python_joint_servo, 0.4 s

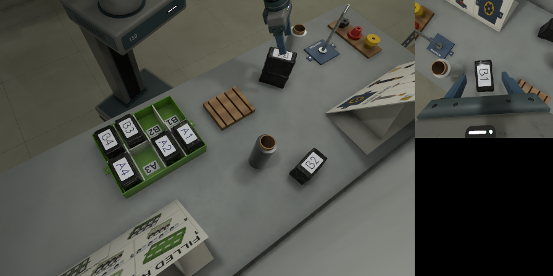R joints 19 43 50 109 107 -31 58, 607 192 190, 42 15 -90, 35 -94 0, 80. Torso joints 563. Camera 792 -460 741, -26 37 -89, 78 62 3
arm.servo_j([0.323, 0.743, 0.881, 1.911, 1.862, -0.533, 1.014])
arm.gripper.move(0.080)
torso.move(0.563)

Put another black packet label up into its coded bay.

arm.servo_j([0.286, 0.772, 0.834, 1.903, 1.804, -0.508, 1.068])
